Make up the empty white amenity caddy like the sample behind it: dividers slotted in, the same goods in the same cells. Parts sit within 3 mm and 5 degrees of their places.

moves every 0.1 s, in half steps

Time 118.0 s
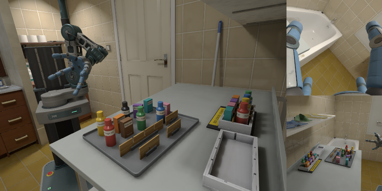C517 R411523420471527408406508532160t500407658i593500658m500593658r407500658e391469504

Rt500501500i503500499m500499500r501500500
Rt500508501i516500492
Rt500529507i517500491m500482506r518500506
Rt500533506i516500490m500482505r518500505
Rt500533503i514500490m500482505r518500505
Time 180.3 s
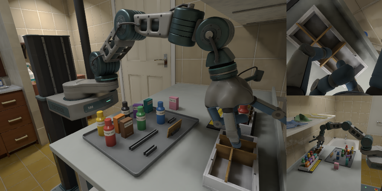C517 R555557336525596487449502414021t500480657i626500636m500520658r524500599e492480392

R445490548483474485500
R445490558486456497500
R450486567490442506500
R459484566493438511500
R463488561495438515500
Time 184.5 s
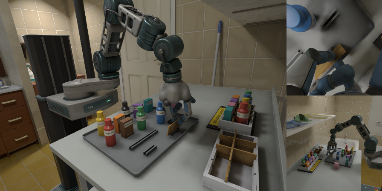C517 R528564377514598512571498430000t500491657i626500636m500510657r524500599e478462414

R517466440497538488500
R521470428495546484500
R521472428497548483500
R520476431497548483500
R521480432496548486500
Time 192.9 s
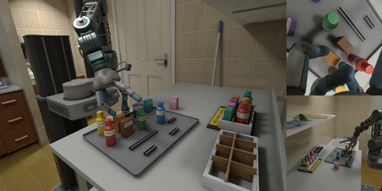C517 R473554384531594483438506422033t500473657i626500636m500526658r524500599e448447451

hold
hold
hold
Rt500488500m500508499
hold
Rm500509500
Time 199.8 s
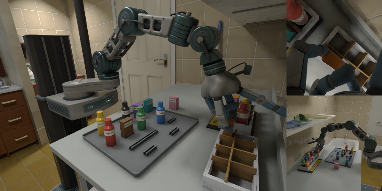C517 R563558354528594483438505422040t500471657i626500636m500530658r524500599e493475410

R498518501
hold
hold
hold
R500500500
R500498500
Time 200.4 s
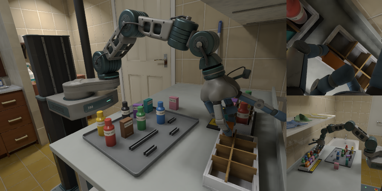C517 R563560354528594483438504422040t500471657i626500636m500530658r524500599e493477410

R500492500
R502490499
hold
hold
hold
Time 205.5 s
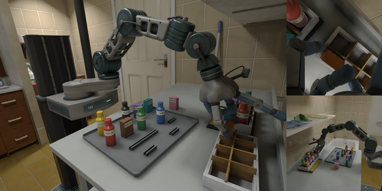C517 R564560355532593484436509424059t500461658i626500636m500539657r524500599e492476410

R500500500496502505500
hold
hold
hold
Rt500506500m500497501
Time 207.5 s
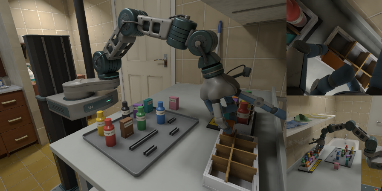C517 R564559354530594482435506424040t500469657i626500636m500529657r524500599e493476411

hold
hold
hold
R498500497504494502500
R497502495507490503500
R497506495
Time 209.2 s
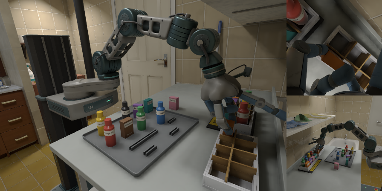C517 R563559354530594486438508422040t500469657i626500636m500529657r524500599e493476409

hold
hold
R497502499503500493500
R497504499505500490500
R497508499
R498510501501500497500
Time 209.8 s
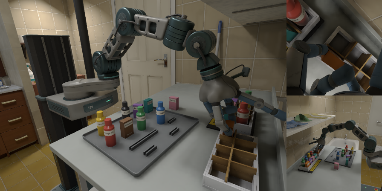C517 R563560354534593488438512422040t500469657i626500636m500529657r524500599e491476407

R498510501
R498506501
hold
Rt500501500m500500501
hold
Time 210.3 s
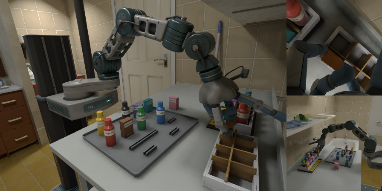C517 R563561354534593487438512422040t500469658i626500636m500528657r524500599e491476408

Rt500502500
Rt500504499
Rt500495499m500503499
Rt500497498
Rt500497498
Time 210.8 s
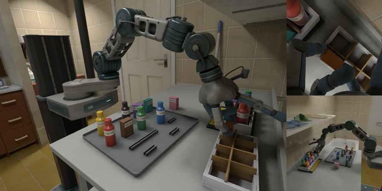C517 R563561354534593487438512422044t500465657i626500636m500529656r524500599e491476408

Rt500493500m500503500
Rt500494501m500505500
Rm500506502
Rm500507502
Rt500501501m500507502
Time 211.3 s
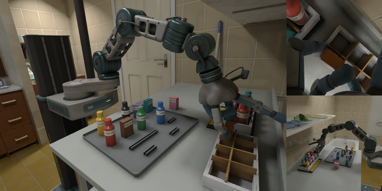C517 R563561354534593488438512422056t500459657i626500636m500534657r524500599e491476408

hold
Rm500503500
Rt500501500
hold
hold
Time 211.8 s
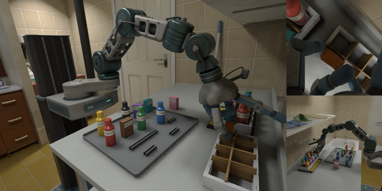C517 R563561354534593488438512422059t500461658i626500636m500539658r524500599e491476407

hold
hold
hold
Rt500506500m500497501
hold
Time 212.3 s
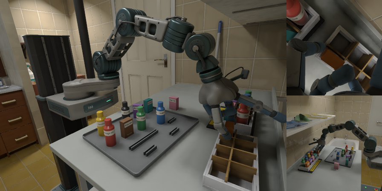C517 R563561354534593488438512422054t500464658i626500636m500538658r524500599e491476408

Rt500507500
Rm500496500
Rm500496500
Rm500495500
Rm500495499
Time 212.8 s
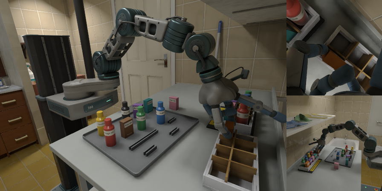C517 R563561354534593488438512422044t500469658i626500636m500532658r524500599e491476408

Rm500496499
Rm500495499
Rt500501499m500494499
Rt500502498m500494498
Rt500503498m500494498
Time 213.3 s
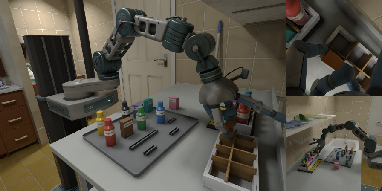C517 R563561354534593488438512422041t500468658i626500636m500529658r524500599e491476408

Rt500504498
R500498500t500505499
R499496498m500496498
R499496498
hold
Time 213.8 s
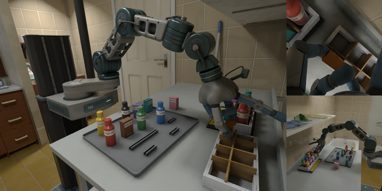C517 R563561354534593488438512422040t500470657i626500636m500529658r524500599e491476407

R497502499
R500504500
R500502500
hold
hold
Rt500496499m500503499
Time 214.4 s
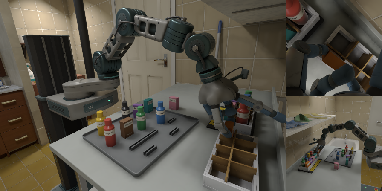C517 R563561354534593488438512422040t500470657i626500636m500530658r524500599e491476407

hold
Rt500497498
Rt500494500m500504500
Rt500495501m500505501
Rm500505501
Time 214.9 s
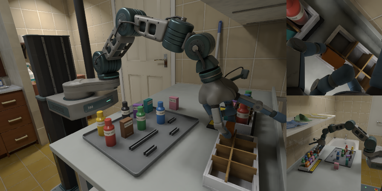C517 R563561354534593488438512422052t500463656i626500636m500534657r524500599e491476407

Rm500504501
Rt500499501
Rm500502500
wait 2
R500500500497496502500
R501498502492494503500
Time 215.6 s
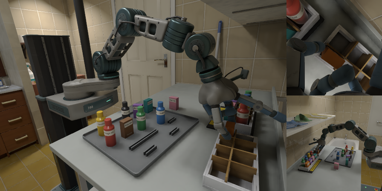C517 R563561354534593487440511421059t500461658i626500636m500539658r524500599e491476408

R501498506489492505500
R501496506487492506500
R502498503487492506500
R501498502490494504500
R499500503494496501500
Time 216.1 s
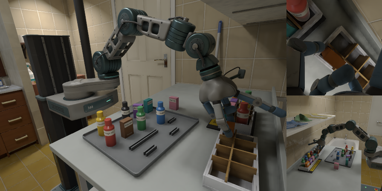C517 R563560355531593480445500417059t500461658i626500636m500539658r524500599e492475412

hold
hold
hold
Rt500506500m500497501
hold
Rt500506500
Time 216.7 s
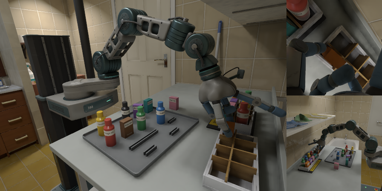C517 R563561355531593479445500416054t500464658i626500636m500538658r524500599e492475413

Rt500504500m500496500
Rm500495500
hold
Rm500495499
Rm500496499
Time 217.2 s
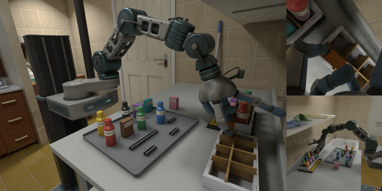C517 R563561355531593479445500416043t500469658i626500636m500532658r524500599e492475413

hold
Rm500496499
Rt500501500m500495499
Rt500502499m500494498
hold
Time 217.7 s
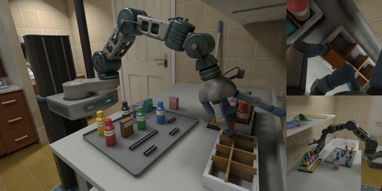C517 R563561355531593479445500416041t500469658i626500636m500529658r524500599e492475413

Rt500503498m500495498
Rt500504498
hold
hold
R500494500500502500500
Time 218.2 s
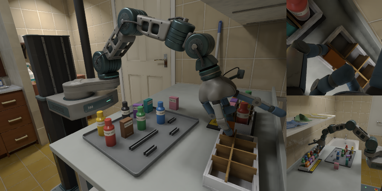C517 R563561355531593479445500416040t500469657i626500636m500529658r524500599e492475413

R497492499
R497494499500504500500
R496500500
R498504501500502500500
R498506501
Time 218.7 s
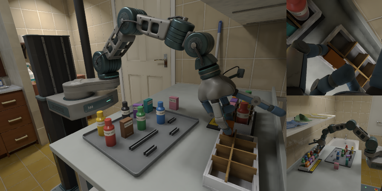C517 R562560355531593479443500418040t500469657i626500636m500529658r524500599e492474413

R500504500
hold
hold
hold
Rt500495499m500503499
Rt500496499
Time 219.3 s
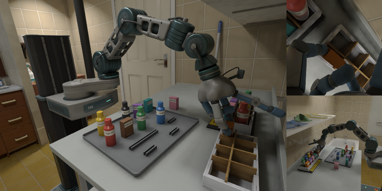C517 R562560355531593478443500418041t500468656i626500636m500529657r524500599e492474413

Rt500496499
Rt500495500m500504500
Rt500496501m500505500
Rt500497502m500505501
Rm500505501
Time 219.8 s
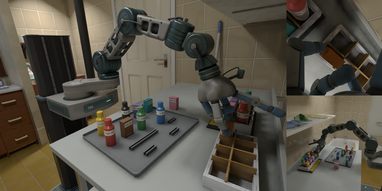C517 R562560355531593478443500418055t500461657i626500636m500536657r524500599e492474413

hold
hold
R497468507500496500500
R495436518503490501500m500501500e480476517
R483422541504478502500
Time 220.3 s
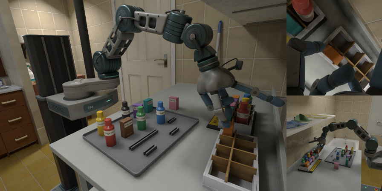C517 R562552357532593481447500415058t500461658i626500636m500538658r524500599e490472415

R475432563507466503500
R469454583507454500500
R464474593509448499500
R463492599508444497500
R463502599507444496500
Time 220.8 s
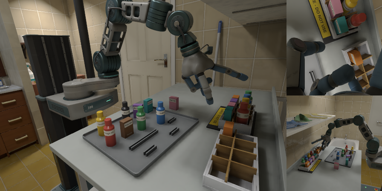C517 R553543381537593501489505401058t500461658i626500636m500539658r524500599e479461424

R464510601507444493500
R464514601508446490500
R463516599509446487500
R461518600508446486500
R463518599505448482500e478498521
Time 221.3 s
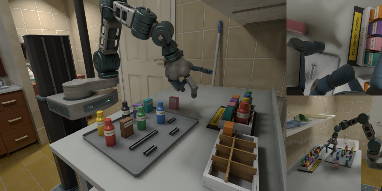C517 R544547408541588524537508408058t500461658i626500636m500539658r524500599e472456430

R464520601506450480500e479502520
R464522598506452480500
R466526589506458480500
R473532574505468482500
R480532555503478486500
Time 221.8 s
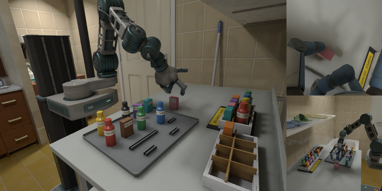C517 R536552430544580542568502426058t500461658i626500636m500539658r524500599e468457434

R489522528502488492500
hold
hold
hold
R500500500
R500504500
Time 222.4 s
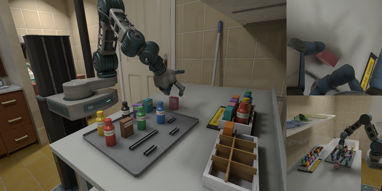C517 R535555433544578545572500430058t500461658i626500636m500539658r524500599e468458434

R497518499500498500500
R497534499
R499534498
R500526500
hold
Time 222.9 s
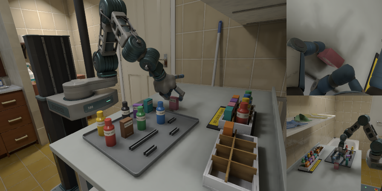C517 R535562433544578545572500431058t500461658i626500636m500539658r524500599e470460431

R500504500
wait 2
Rt500506500m500497501
hold
Rt500506500
Rt500504500m500496500
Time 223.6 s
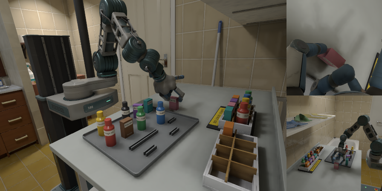C517 R535562433544578545572500431050t500467658i626500636m500536659r524500599e471461430

Rm500495500
Rm500495499
Rm500495499
Rm500496499
hold
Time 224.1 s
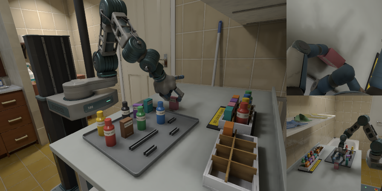C517 R535562433544578545572500431042t500469658i626500636m500530658r524500599e471461430

Rm500495499
Rt500501499
Rt500502499m500495499
R499496498
R502480492500502500500t500504499
R502462477501508502500m500496498
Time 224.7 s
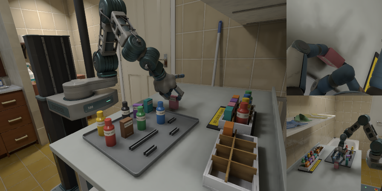C517 R535560432544578545571500430040t500469657i626500636m500529658r524500599e470460431

R506456449500520500500
R508458419500532500500
R511466401500540500500
R511476394500544500500
R511484394500544500500
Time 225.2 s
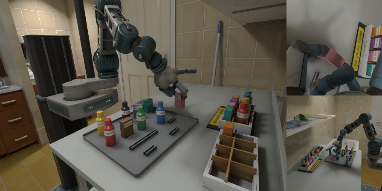C517 R538551409556578528545500411040t500470657i626500636m500529657r524500599e466457429

R512486391500544500500e497508480
R512488391500546500500
R513490393500546500500
R513492393500546500500
R514492390499544498500
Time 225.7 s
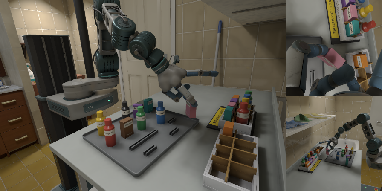C517 R541548382562578507509501400040t500470657i626500636m500529657r524500599e466458423

R512490391499544498500
R515490392500546500500
R515492392498546501500
R516494393497546499500
R514498394497544499500
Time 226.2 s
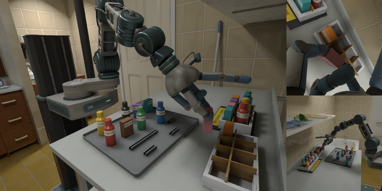C517 R544546350559578479465501406040t500470657i626500636m500529657r524500599e470461415

R513504397500542500500
R511514415500536500500
R509520440497526499500
R505514471497514499500
hold
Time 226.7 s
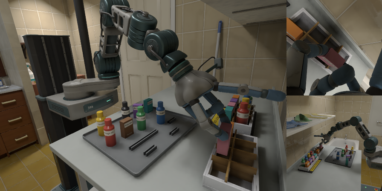C517 R546549332552578465443501418040t500470657i626500636m500529657r524500599e476466408

hold
hold
hold
hold
R500514500498500501500e504512500
R501528502e506518501
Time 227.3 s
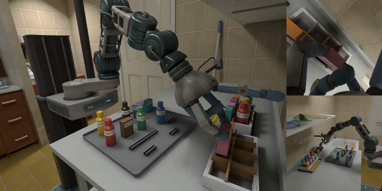C517 R546550333552578465444500417040t500470657i626500636m500529657r524500599e476467408

R501542502
R500544500
R499542498
R500528500
R498514501
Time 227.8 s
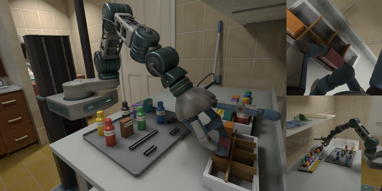C517 R547560333552578465444500417040t500470657i626500636m500529657r524500599e478471406

R498504501
hold
hold
hold
Rt500495499m500503499
Rt500496498
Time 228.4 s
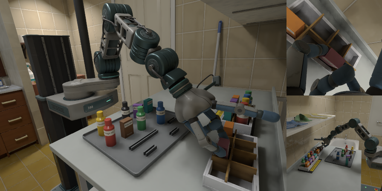C517 R546560333552578465444500417040t500470657i626500636m500529657r524500599e478471406

hold
Rt500493500m500504500
Rt500495502m500505501
Rm500505501
Rm500505501
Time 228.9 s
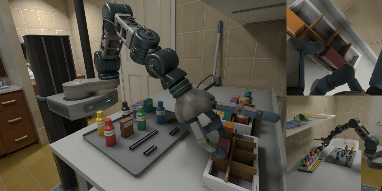C517 R546561333552578465444500417055t500461657i626500636m500535657r524500599e478471406

hold
hold
R495468508499496503500
R489438521500492504500
R478426544502484511500
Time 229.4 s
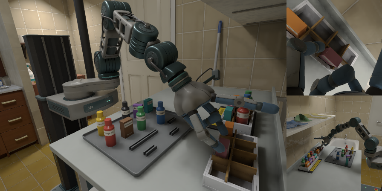C517 R545554335552579466446499416058t500461658i626500636m500538658r524500599e476468408

R469436567502474518500
R462454583504466521500
R457468590505462523500
R455482594505458523500
R455490597506454520500
